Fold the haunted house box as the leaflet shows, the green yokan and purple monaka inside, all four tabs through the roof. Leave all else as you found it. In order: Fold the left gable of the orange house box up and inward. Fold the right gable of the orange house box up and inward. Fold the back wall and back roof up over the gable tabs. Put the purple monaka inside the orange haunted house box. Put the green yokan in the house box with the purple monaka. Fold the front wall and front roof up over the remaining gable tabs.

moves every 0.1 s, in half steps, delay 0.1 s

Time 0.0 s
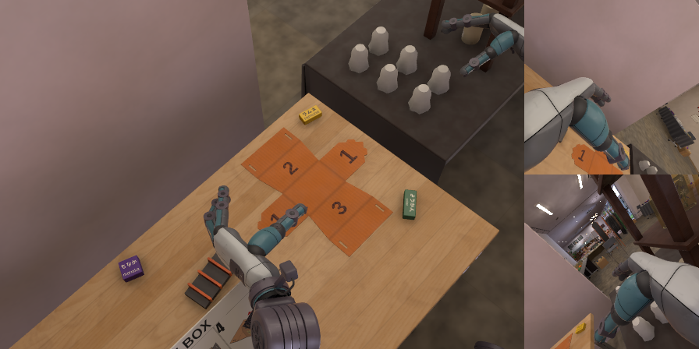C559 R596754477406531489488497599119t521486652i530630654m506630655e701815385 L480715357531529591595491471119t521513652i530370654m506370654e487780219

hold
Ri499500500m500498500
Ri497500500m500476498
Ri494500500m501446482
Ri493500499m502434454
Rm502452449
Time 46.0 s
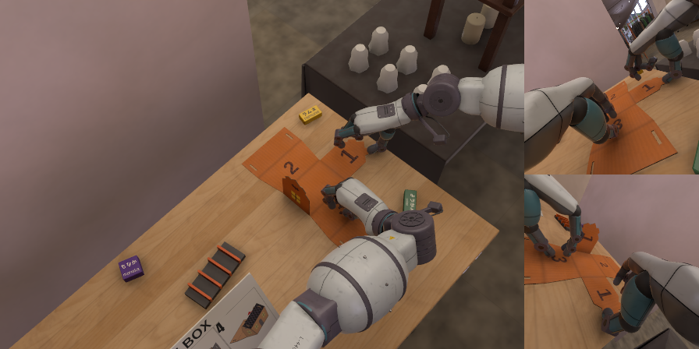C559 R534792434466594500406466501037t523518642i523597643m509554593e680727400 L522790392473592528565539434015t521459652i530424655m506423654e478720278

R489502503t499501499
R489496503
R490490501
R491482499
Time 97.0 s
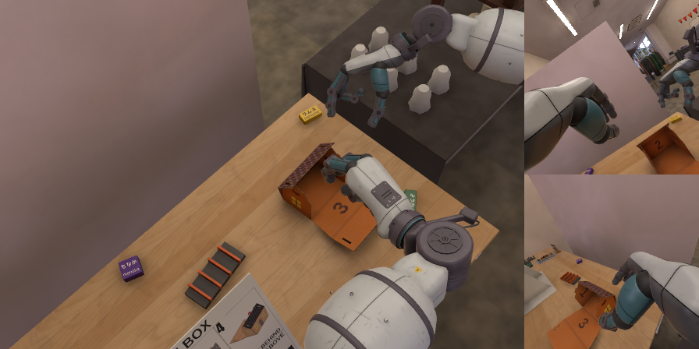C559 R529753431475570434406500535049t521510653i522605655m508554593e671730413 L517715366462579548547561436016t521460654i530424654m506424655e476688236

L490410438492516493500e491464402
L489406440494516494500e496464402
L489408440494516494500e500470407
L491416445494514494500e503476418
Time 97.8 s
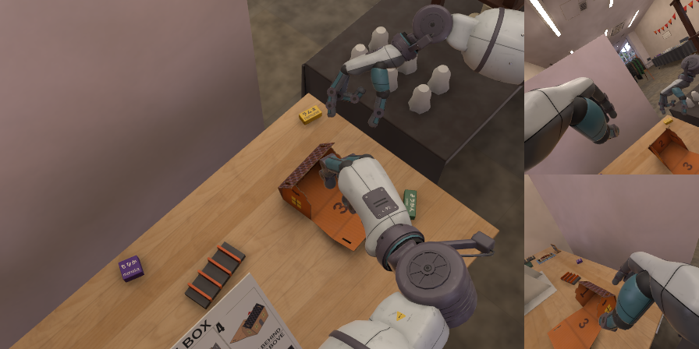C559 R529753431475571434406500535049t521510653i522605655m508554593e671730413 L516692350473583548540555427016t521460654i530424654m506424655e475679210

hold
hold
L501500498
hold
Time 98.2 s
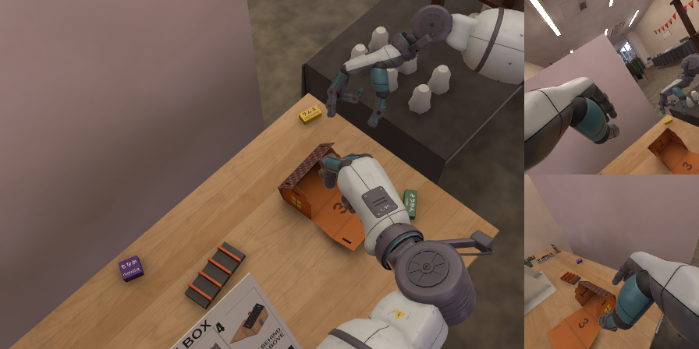C559 R529753431475571434406500535049t521510653i522605655m508554593e671730413 L516692350473583548540555427016t521460654i530424654m506424655e475679210

R500498500
R501498498
hold
hold
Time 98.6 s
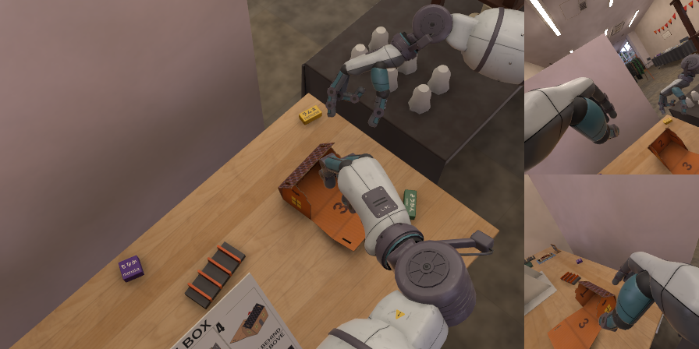C559 R530753431475571434406500535049t521510653i522605655m508554593e671730413 L516692350473583548540555427016t521460654i530424654m506424655e475679210

hold
R500500500
Rt500497501i500504501
Rt500490501i500512500
Rt500482500i500519499
Rt500482499i500518498
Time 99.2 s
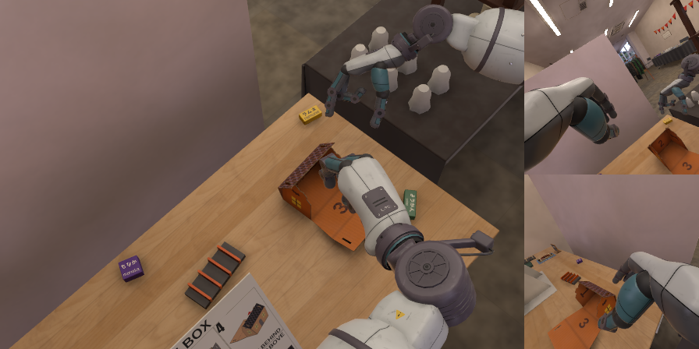C559 R530753431475571434406500535065t521500654i521617655m508554593e671730413 L516692350473583548540555427016t521460654i530424654m506424655e475679210

Rt500486498i500512498
hold
hold
hold
R462500477510494499500t500501501i500498501
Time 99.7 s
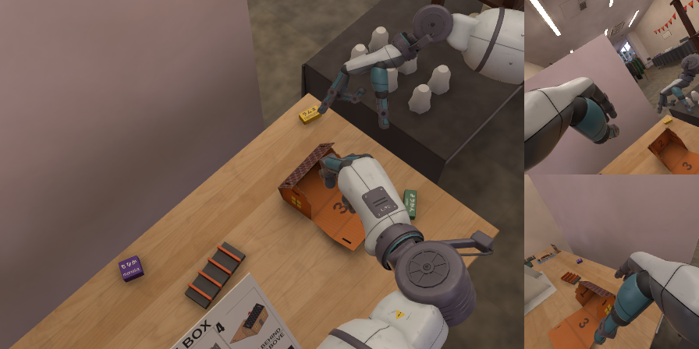C559 R529753431475571434406500535085t521486652i521628653m508554593e671730413 L516692350473583548540555427016t521460654i530424654m506424655e475679210

R424502455519488500500t500505501i500495501
R399504440523484500500t500508501i500492501e418502516
R398504441525486501500t500510501i500491501e417498513
R400502440525486501500t501512500i500490500e414494511
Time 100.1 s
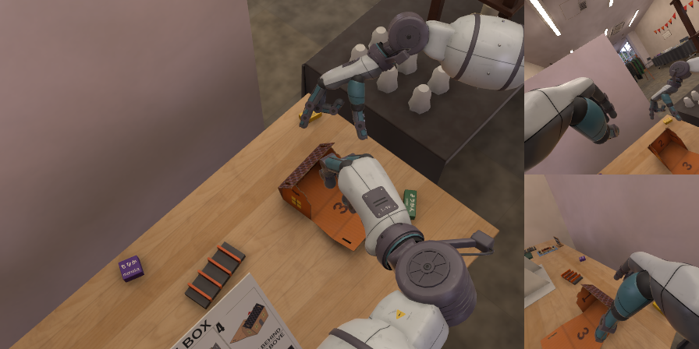C559 R512754421481579442403496526074t521493653i522620655m508554593e656731416 L515692350473583548540555427016t521460654i530424654m506424655e475679210

R405502441525486501500t501509500i500490500e413492509
R405504441525486501500i500489500
R404502443525486501500t500502498i500495500
R402504442523486500500t500504500i500495500
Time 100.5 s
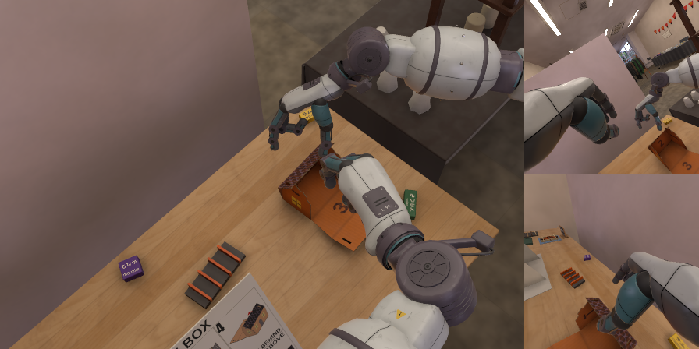C559 R493755410486588455401492514057t522503653i522607655m508554593e637730417 L516692350473583548540555427016t521460654i530424654m506424655e475679210

R402504442522486502500t500506500i500497500e402490493
R404504443524486503500t500506500e404482489
R405502441527486502500t500505500
R405504441529484501500i500496500
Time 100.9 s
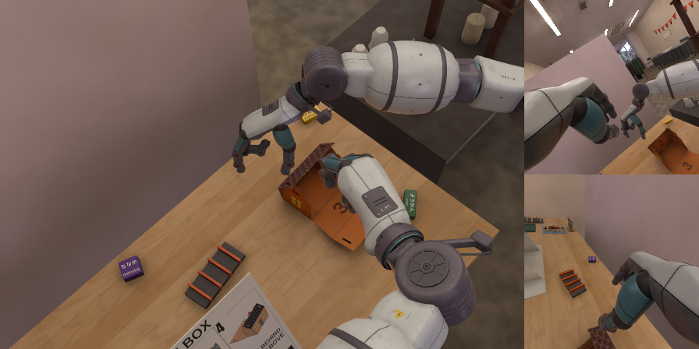C559 R473756398490595469401490502049t522510653i522604655m508554593e617727415 L516692350473583548540555427016t521460654i530424654m506424655e475679210

R405502441529482501500t500508500i501491500m500500497
R408502443531482502500t500502500i500499500m501500500e404478470
R413500443534482502500t499500500i499504500m500500501e408472466
R418500446534482502500i499506500e410472463
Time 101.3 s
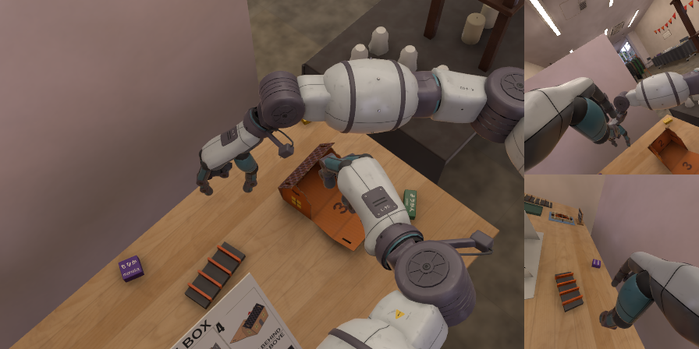C559 R455756387492599489401491487044t522513653i522602655m509554592e596723409 L516692350473583548540555427016t521460654i530424654m506424655e475679210

R421500448534480502500e412476459
R422502451534480502500t500499500e415478456
R422502451534480502500e415478451
R419504449531482502500e413480446
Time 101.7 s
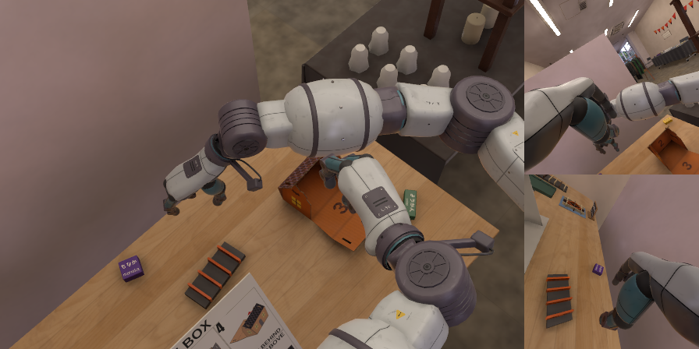C559 R438756378492599511404495472047t521512653i521604655m508554593e578718399 L516692350473583548540555427016t521460654i530424654m506424655e475679210

R418510446529482501500e417484441
R419524449524486503500e419496440
R423534454517490503500e424506440
R429548460509496501500e434518442
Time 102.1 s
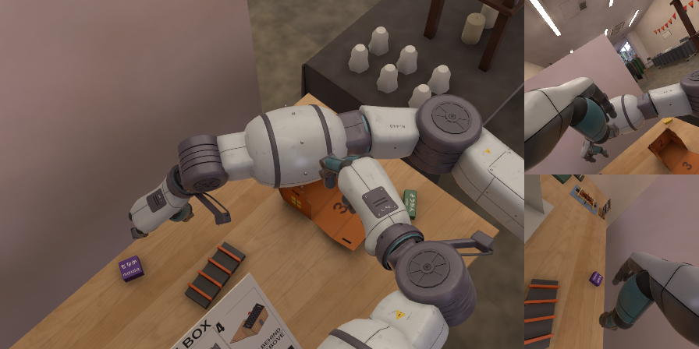C559 R422760368489596526408500462047t521512653i521604655m508554593e561717387 L516692350473583548540555427016t521460654i530424654m506424655e475679210

R432552462e437524441
R434556463e443530440
R434556463501500503500e446530438
R437554465e446528435
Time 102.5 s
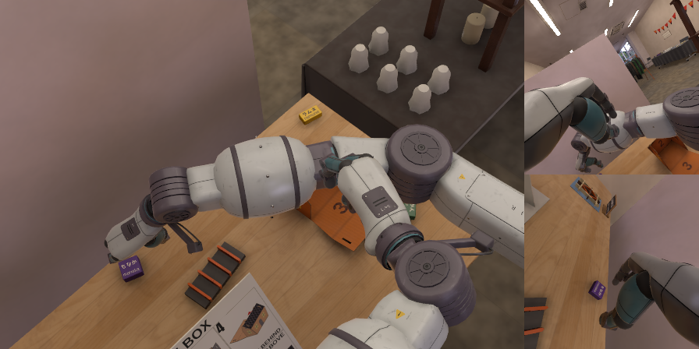C559 R406772359489596527408501461047t521512653i521604655m508554593e548722373 L516692350473583548540555427016t521460654i530424654m506424655e475679210

R442552468
R465532481
hold
R501500503
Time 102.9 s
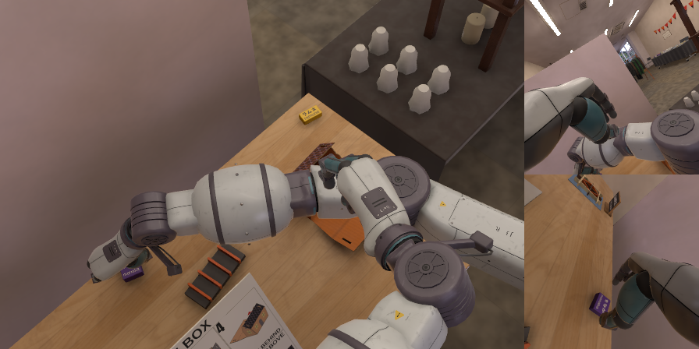C559 R400778355489595528408501461047t521512653i521604655m508554593e541726364 L515692350473583548540555427016t521460654i530424654m506424655e475679210

hold
hold
hold
hold
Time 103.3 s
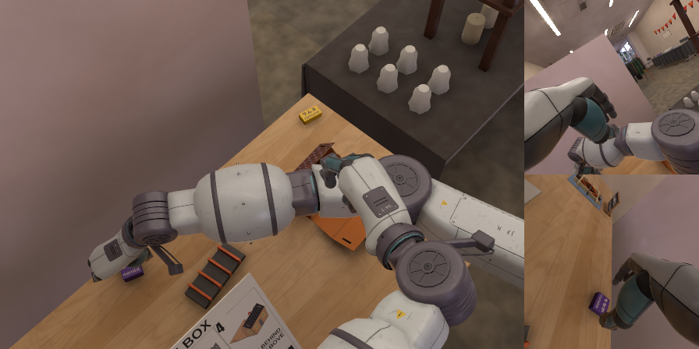C559 R400778355489595528408500461047t521512653i521604655m508554593e541726364 L516692350473583548540555427016t521460654i530424654m506424655e475679210

hold
R498518503
R496536507500498500500
R495546509
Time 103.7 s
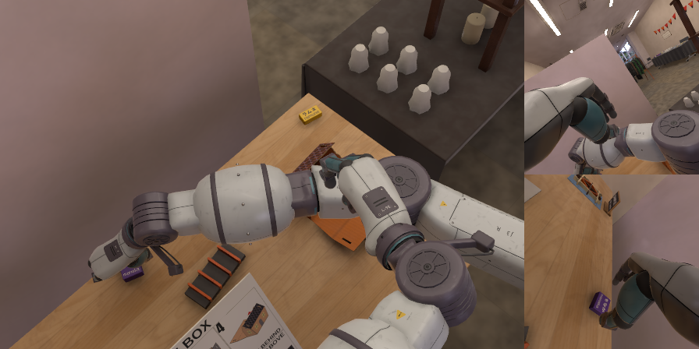C559 R400781356489595528408501461047t521512653i521604655m508554593e541728364 L516692350473583549540556427016t521460654i530424654m506424655e475679210

R494540510499498502500
R497536505
R501530503
R502526501
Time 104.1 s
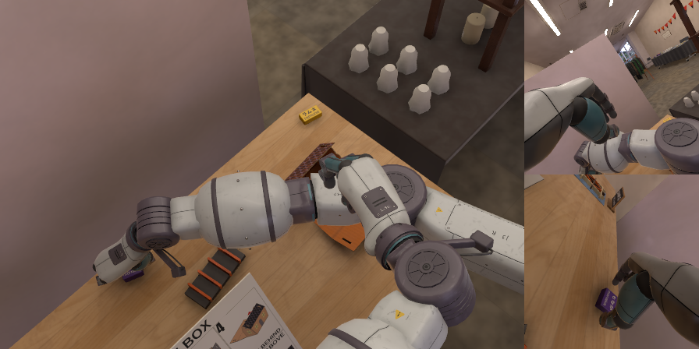C559 R399789357488596527408500460047t521512653i521604655m508554593e541733363 L516692350473583548540555427016t521460654i530424654m506424655e475679210

R501524503
R499516502
hold
hold
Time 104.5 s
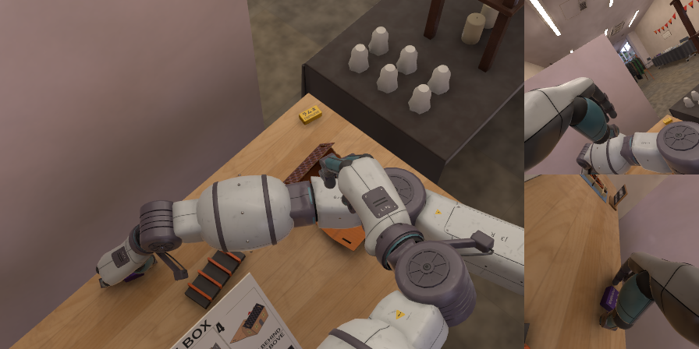C559 R399792357488595527408500460047t521512653i521604655m508554593e541735363 L516692350473583549540555427016t521460654i530424654m506424655e475679210

Rt500504500i500497500
Rt500508500i500493500
Rt500511500i500490500
Rt501512500i501489500
Rt501511500i502488500
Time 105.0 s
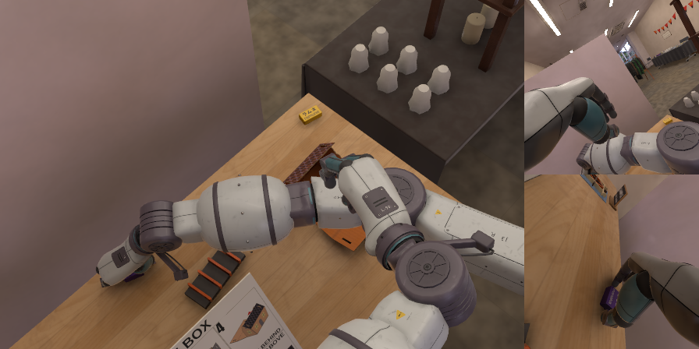C559 R399791357488595527408500460032t521522653i521595655m508554593e541735363 L516692350473583549540555427016t521460654i530424654m506424655e475679210

Rt501510500i502488500
Rt501508500i501494500
Rt500499500i500498500
Rt501502499i501494499m500500498
Rt501507498i501489498m500499496
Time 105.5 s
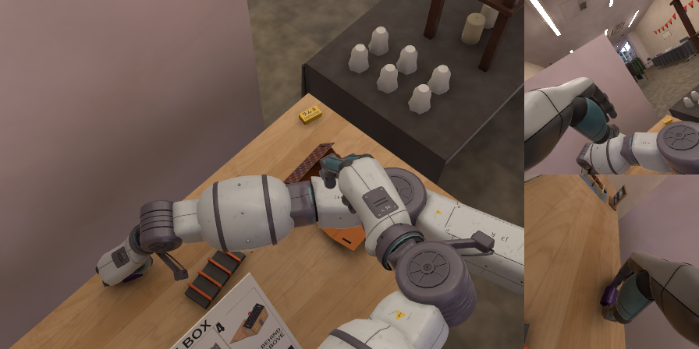C559 R399791357487595527408499460025t521526653i522589655m508554592e541735363 L516692350473583549540555427016t521460654i530424654m506424655e475679210

Rt501510498i501488497
Rt501512498i502487497m500500496
Rm500500496
Rt501511498i502488498m500500496
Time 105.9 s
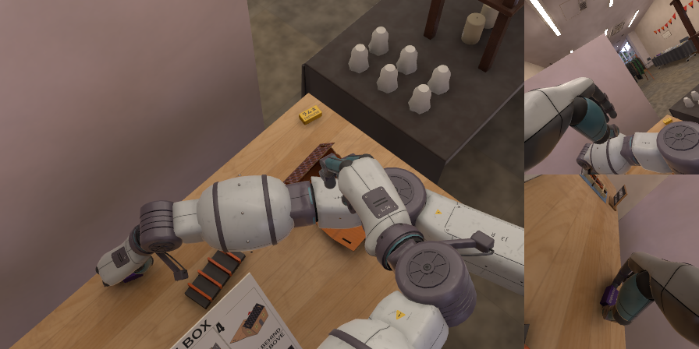C559 R399791357487595527408499460024t521527653i522588654m508554587e541735363 L516692350473583549540555427016t521460654i530424654m506424655e475679210

Rm500500496
R500490500e496486500
R500468500m500500496
R506446501
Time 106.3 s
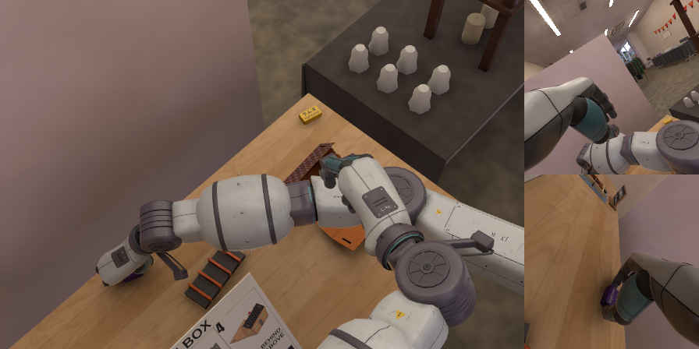C559 R399789357488595527408500460024t521527653i523588654m509554583e541732363 L516692350473583548540555427016t521460654i530424654m506424655e475679210

R522440502501498498500m500500497
R546448504503496499500m500501498
R579466505503494502500e569474590
R602484509505492503500m500502498e589480604
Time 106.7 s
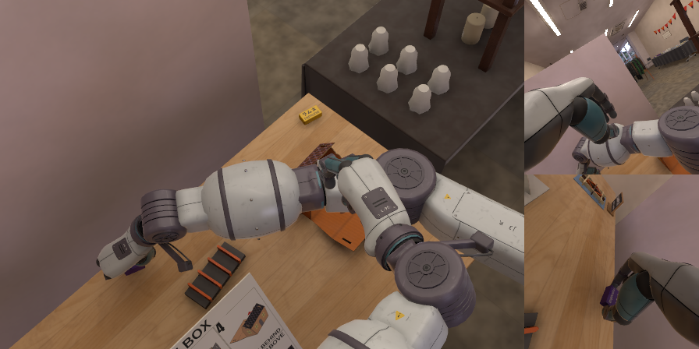C559 R407779358486595529409500458024t521527653i523588654m509555580e549727374 L516692350473583549540556427016t521460654i530424654m506424655e475679210

R610490510505492503500e595484599
R611492506503492502500e598490586
R609492505503492502500e592490576
R608490506503492502500e594490568
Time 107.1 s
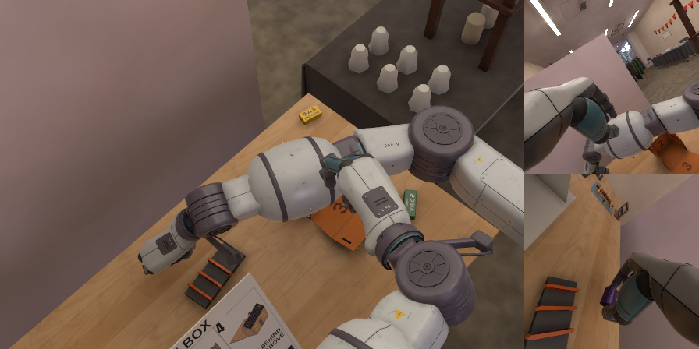C559 R430777360481593532412499453025t521527653i523588654m508556578e569724393 L516692350473583549540556427016t521460654i530424654m506424655e475679210

R608492506503492502500e596494562
R608490506505492503500e597492556
R610494507506492501500e596496550
R610492507504492500500e594494545
